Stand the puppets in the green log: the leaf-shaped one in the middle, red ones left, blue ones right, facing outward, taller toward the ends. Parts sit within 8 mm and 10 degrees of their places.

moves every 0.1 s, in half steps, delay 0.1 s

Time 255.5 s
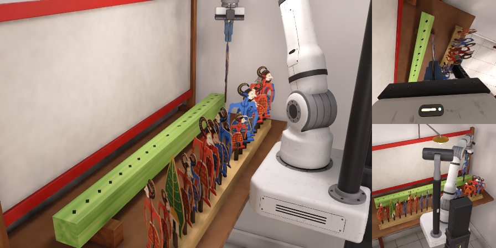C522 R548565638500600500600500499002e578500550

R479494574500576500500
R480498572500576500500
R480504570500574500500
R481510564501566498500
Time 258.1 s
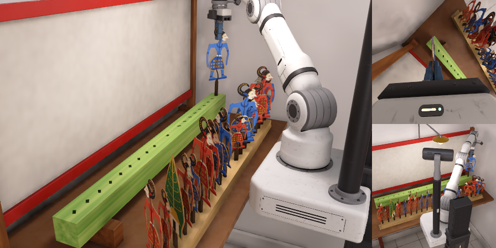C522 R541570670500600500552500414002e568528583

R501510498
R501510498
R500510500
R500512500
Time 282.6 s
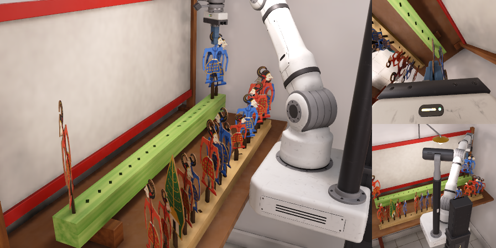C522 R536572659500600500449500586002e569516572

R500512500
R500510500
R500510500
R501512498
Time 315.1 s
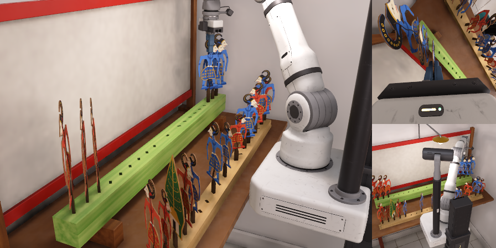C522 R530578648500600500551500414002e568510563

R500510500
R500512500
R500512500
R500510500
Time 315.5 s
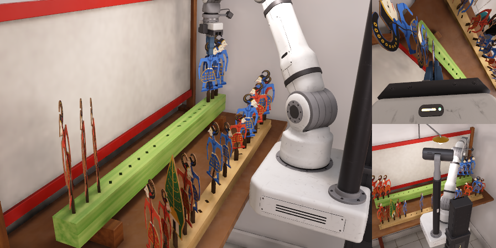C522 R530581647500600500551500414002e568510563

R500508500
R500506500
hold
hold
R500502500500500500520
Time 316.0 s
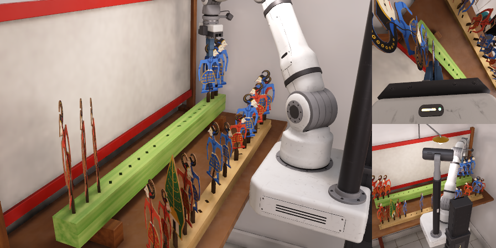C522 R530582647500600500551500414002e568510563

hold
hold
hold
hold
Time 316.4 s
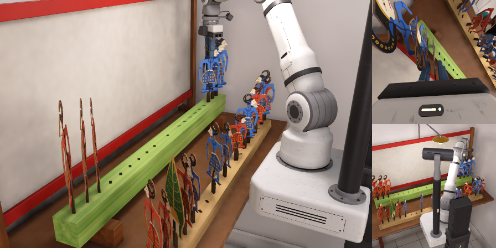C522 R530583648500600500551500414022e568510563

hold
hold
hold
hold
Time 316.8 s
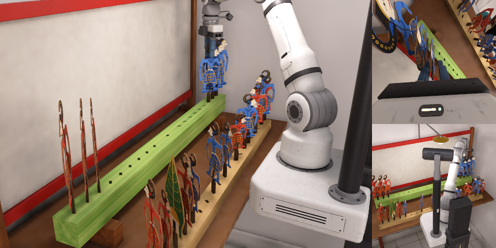C522 R530582647500600500551500414022e568510563

R500482500
R500464500
R498444499
R495430497
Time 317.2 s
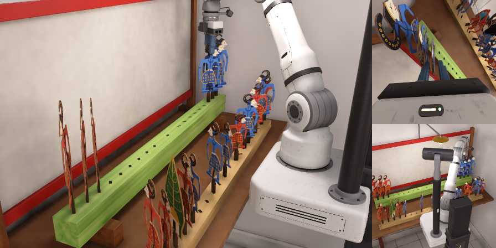C522 R530577648500600500551500414022e568510563

R485428491500498500500
R478436476500494500500
R482452449500488500500
R492468421500482500500
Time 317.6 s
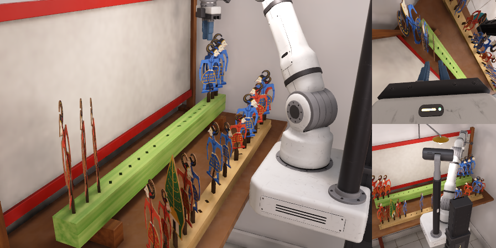C522 R527564644500600500554500416022e567509561

R500488392500478500500
R503502376500476500500
R506512368500474500500
R509518367498472499500
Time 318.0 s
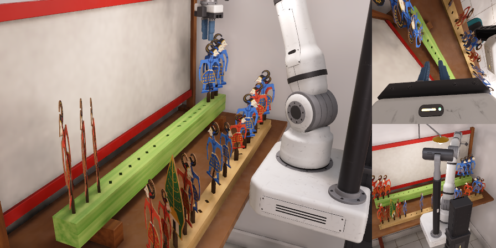C522 R526562621500600501567500426022e573498544

R509520367498472499500
R508520369497474501500
R506518368499474502500
R504516367500474500500
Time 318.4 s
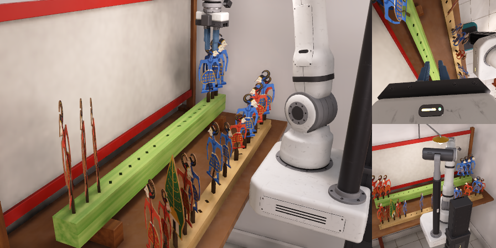C522 R528566593500600500580500441022e582491523

R496514366498474499500
R489510367498474499500
R482506368498472499500
R476502367497472501500
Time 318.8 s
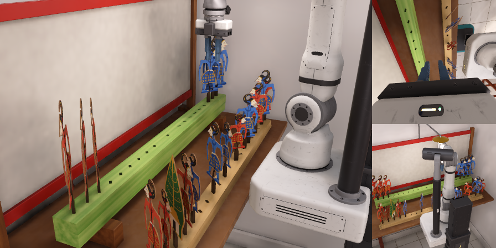C522 R527569565500600501590500457022e595490507

R471500369497474501500
R470498371498474499500
R468498370498474499500
R468498370497474501500
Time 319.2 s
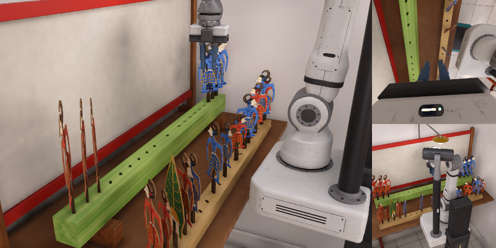C522 R521569537500600501597500476022e605490503

R468498370497474501500
R467496368497472501500
R465496367498472499500
R466498369498474499500
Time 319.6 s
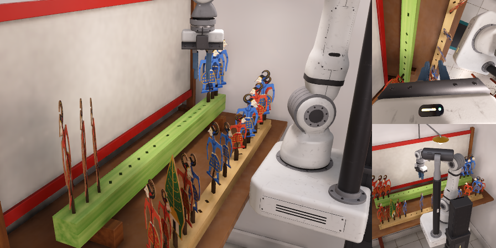C522 R514569510500600501600500496022e606490508

R466498369498474499500
R465498367497474501500
R465498367497474501500
R465498367498474499500
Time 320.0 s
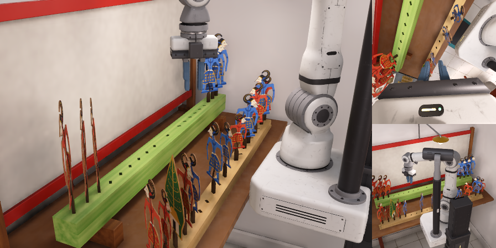C522 R507569482500600501599500515022e596490509

R465496367498474499500
R464498369497474501500
R468498379497476501500
R474498395498478499500
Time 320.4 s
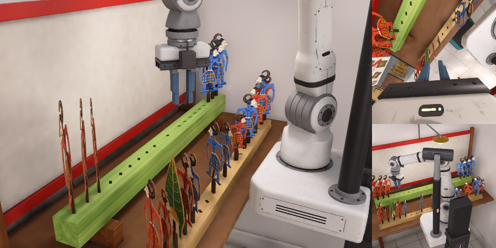C522 R501569455500600501594500534022e582490502

R478498424498484499500
R485500451498492499500
R493500477497496501500
hold
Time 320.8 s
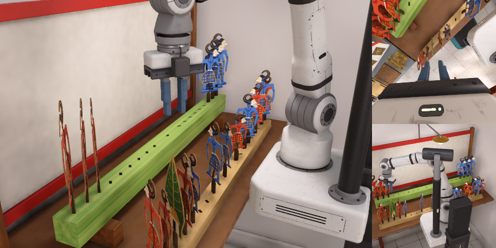C522 R497568441500600501590499543022e572493494

hold
hold
R500504500
R500516500e500516500
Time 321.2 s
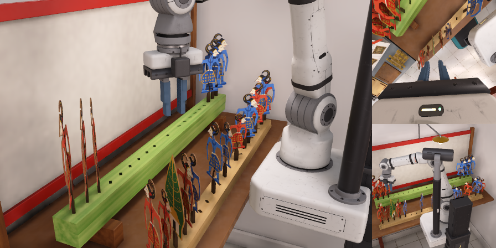C522 R497569441500600500590500544022e572493493

R500532500e500534500
R499546502e498544499
R499550502e498544499
R500548500e498544499
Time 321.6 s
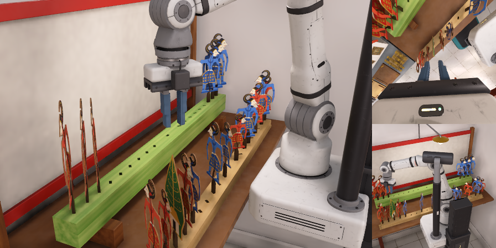C522 R497575441500600500590500544022e572499493

R500546500e498544499
R500542500e500542500
R500540500e500542500
R500530500e502542501
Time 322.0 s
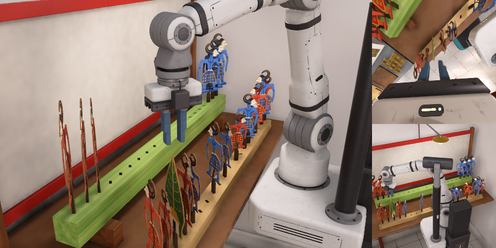C522 R497586441500600500590500544022e572508493

Re502528501
R502502501
hold
hold
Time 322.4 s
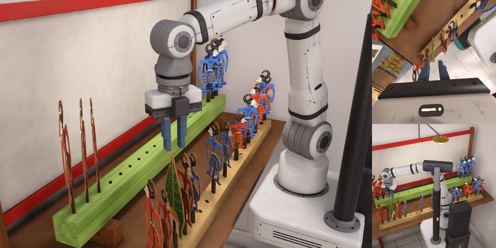C522 R497589441500600500590500543022e572514493

hold
R496530498
R495562497
R496578498
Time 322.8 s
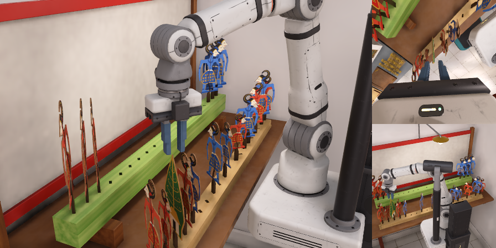C522 R497591441500600500590500544022e572514493

R500570500
R502542501
hold
hold
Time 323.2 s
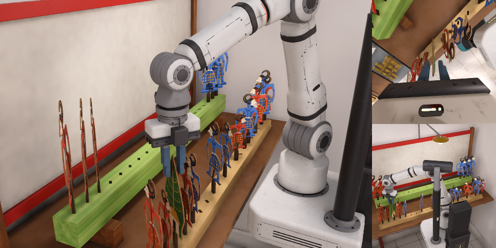C522 R496605440500600500590500544022e569515491

hold
R500500500
R500500500500500500478
hold
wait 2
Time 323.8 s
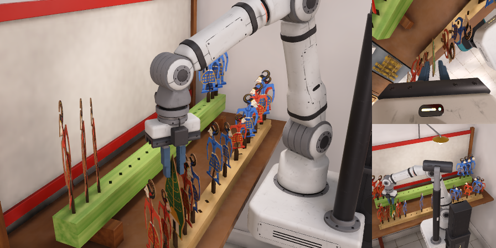C522 R496605441500600500590500544018e569515491

hold
hold
R500498500
R500486500
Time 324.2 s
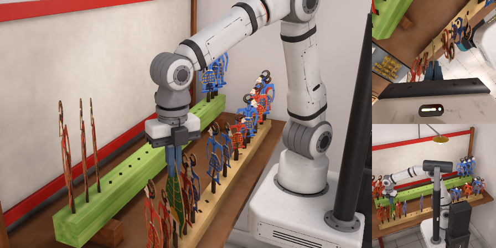C522 R496605441500600500590500544002e568515491

R500468500
R499442497
R499420502
R494418522500504500500
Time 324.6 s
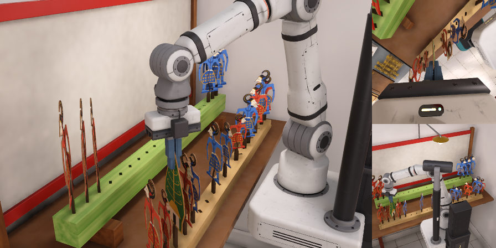C522 R496598440500600500590500544001e570514492

R491428549500512500500
R486444582500520500500
R483456607500526500500
R483468622500528500500
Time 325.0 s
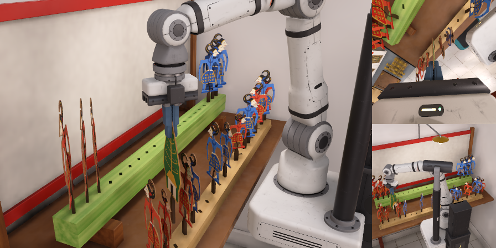C522 R495584447500600500592500538001e574512497

R481474626502528501500
R485476627502528501500
R490478630502530501500
R495480630500530500500
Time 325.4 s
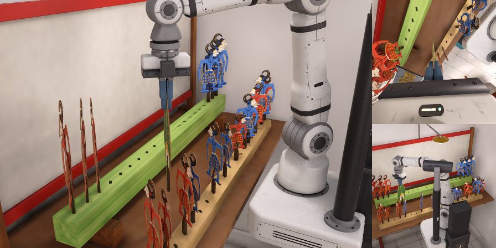C522 R491577476500600500599500516001e580511504

R495480630500528500500
R495480630503526499500
R495482630503528499500
R496484631502528501500
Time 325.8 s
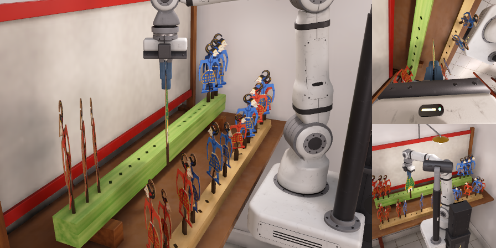C522 R490572504500600499600500496001e583511508

R496486631502528501500
R496492631503528499500
R495500630503528499500
R495510619502524501500
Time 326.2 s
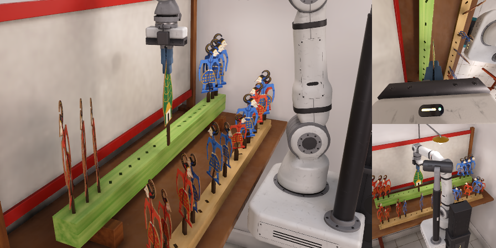C522 R490569531500600500597500475001e581511511

R497516602500520500500
R497516572500514500500
R497512545503510499500
R500506520
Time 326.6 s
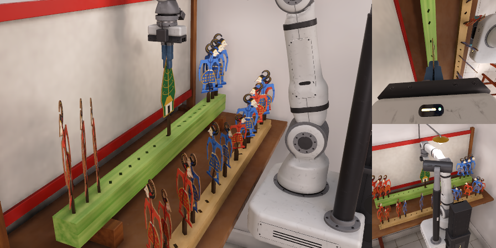C522 R490572552500600499592499461001e575512516

hold
hold
hold
hold
R498500504
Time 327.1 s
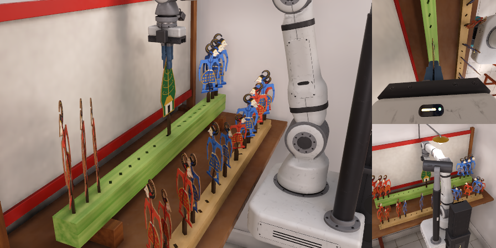C522 R490572555500600500591500459001e574512517

R497500507
R493500510
R493502510
R494502508
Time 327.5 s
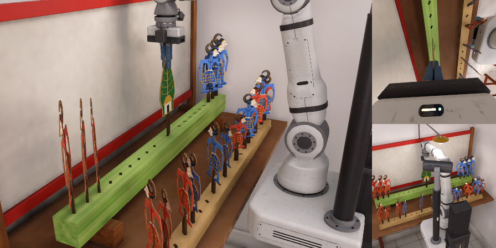C522 R489573556501600500591500459001e573512517

R497504505
R499508502
R500510500
R500510500
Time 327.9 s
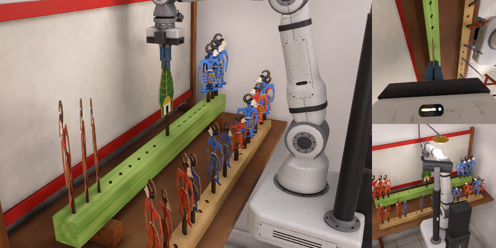C522 R488574557501600500591500459001e572513518

R500512500
R500512500
R500512500
R500510500
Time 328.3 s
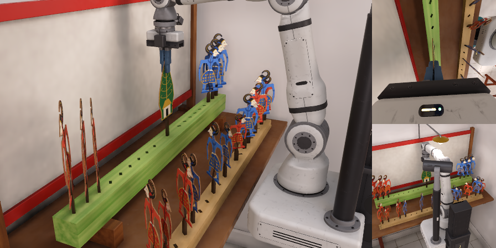C522 R488576557501600500591500459001e572513518

R500510500
R500510500
R500512500
R500512500
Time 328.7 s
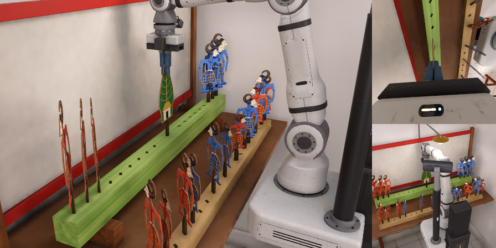C522 R488579557501600500591500459001e572513518

R500512500
R500510500
R500510500
R500510500
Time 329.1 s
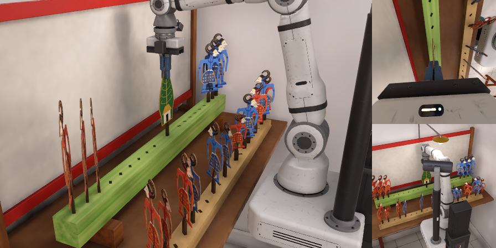C522 R488581557501600500591500459001e572513518

hold
hold
R500502500500500500521
hold
hold
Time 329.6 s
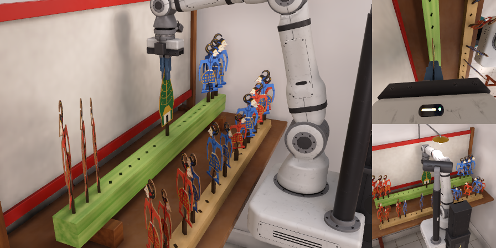C522 R488582557501600500591500459001e572513518

R500502500
hold
hold
hold
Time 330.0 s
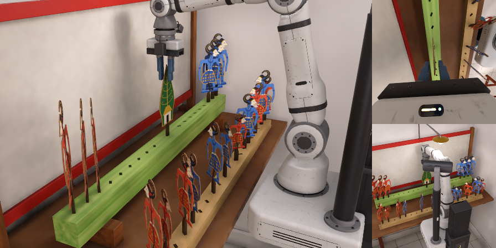C522 R488583557501600500591500459022e572513518

hold
hold
hold
hold
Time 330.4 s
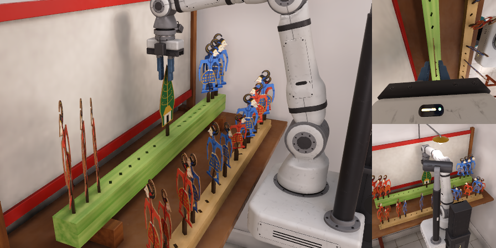C522 R488583557500600500591500459022e572513518

R500498500
R500484500
R500468500
R500448500
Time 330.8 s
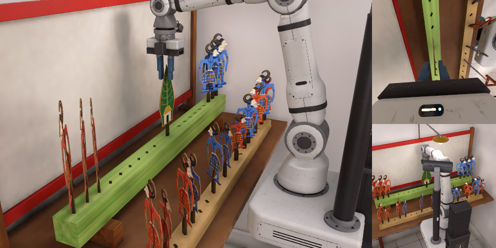C522 R488581557500600500591500459022e572513518

R501434503
R508434511499502502500
R518446522499506502500
R538462537500512500500
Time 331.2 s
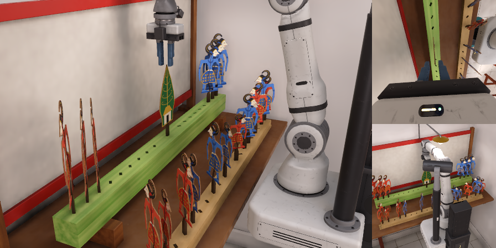C522 R488571558500600500591500459022e573513518

R555476552501516498500
R576496564500520500500
R589512575500522500500
R596522578500522500500
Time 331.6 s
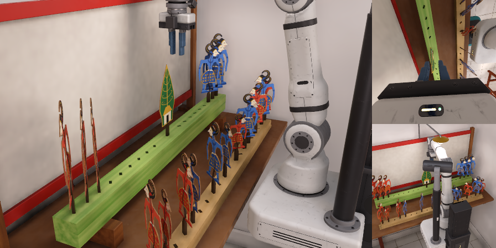C522 R497564567500600500587500451022e578512518

R596526578501524498500
R596530578501524498500
R596530578501524498500
R596530578500524500500
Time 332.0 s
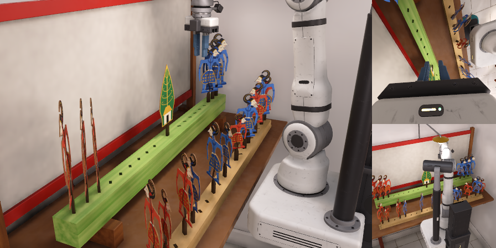C522 R520569585500600499576500435022e584511517

R595532575501524498500
R596532578503524499500
R596532578503524499500
R596532578501524498500
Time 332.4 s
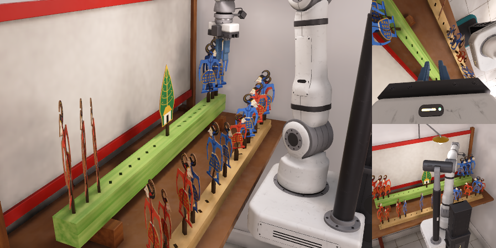C522 R538575599500600499565499424022e587511520

R596532578501524498500
R595532580501524498500
R596532578501524498500
R595532580501522498500
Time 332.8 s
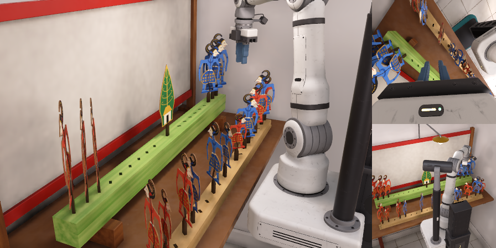C522 R561582617500600499549500413022e587512528

R594532577501522498500
R586530571502522501500
R573524561502518501500
R550518543501512498500
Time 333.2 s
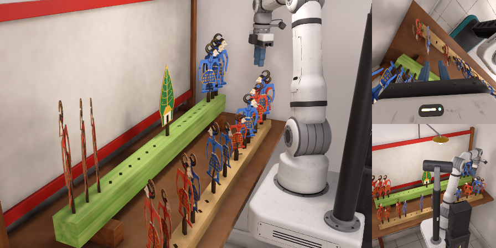C522 R581589632499600499533500406022e590515541

R530512525501508498500
R512504512
R505500504
hold
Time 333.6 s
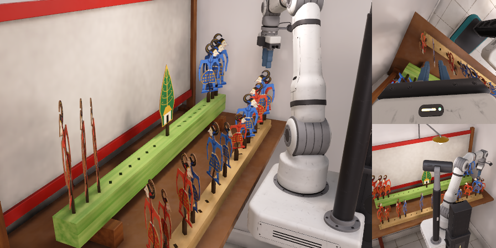C522 R588591639499600500527500404022e592518547

hold
R502530501
R504560502
R501576503
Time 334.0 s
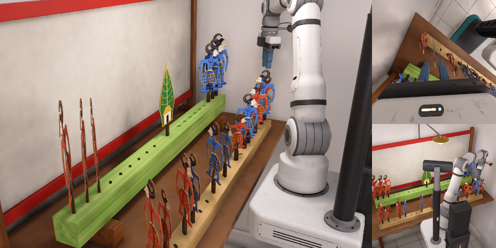C522 R589593639500600500527500404022e592518547

R499568502
R500542500
R500516500
hold
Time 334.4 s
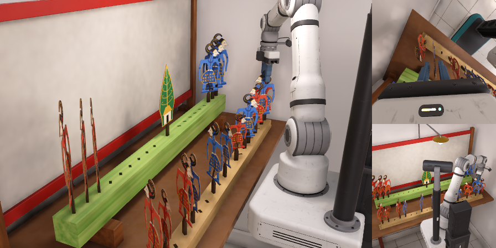C522 R589607639500600500527500404022e592519551

hold
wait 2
R500500500500500500478
hold
hold
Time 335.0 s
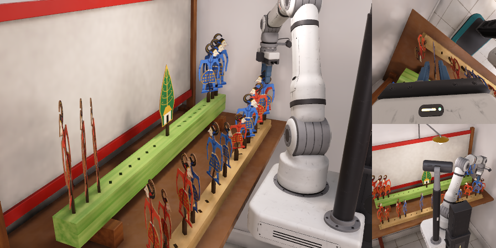C522 R589607639500600500527500404022e592519550

hold
hold
hold
R500490500
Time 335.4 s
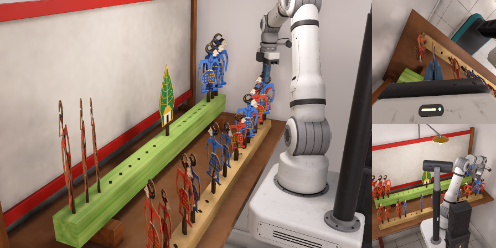C522 R589607639500600500527500404002e592519551

R500476500
R500454500
R502430501
R495418497500494500500
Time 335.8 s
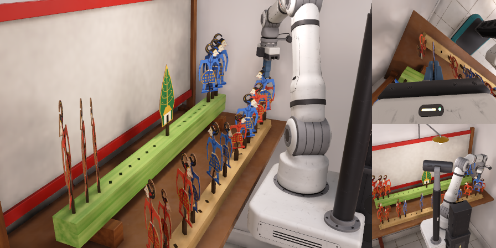C522 R589602639500600500527500404002e592519549

R481424489500480500500
R463442480500462500500
R446458475500446500500
R438470471500434500500
